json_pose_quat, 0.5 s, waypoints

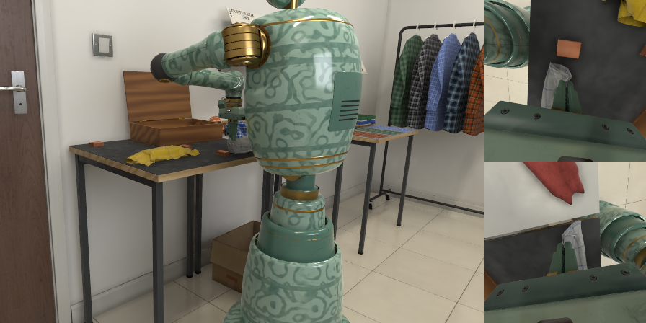R 321 -203 861, -1 0 -100, -100 -1 1, 2. L 327 -14 860, -2 0 -100, 100 -1 -2, 3. Base. Camera -647 1052 1094, 64 -74 -22, -75 -66 4
{"right": {"position": [0.321, -0.203, 0.861], "rotation": [0.004, 0.710, -0.704, -0.006], "gripper": 0.002}, "left": {"position": [0.327, -0.014, 0.860], "rotation": [0.008, -0.710, -0.704, 0.005], "gripper": 0.003}, "base": [0.000, 0.000, 0.000]}

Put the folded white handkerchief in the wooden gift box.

{"right": {"position": [0.331, -0.192, 0.906], "rotation": [-0.001, 0.710, -0.704, 0.002], "gripper": 0.004}, "left": {"position": [0.336, -0.004, 0.906], "rotation": [0.001, -0.711, -0.704, -0.004], "gripper": 0.004}}
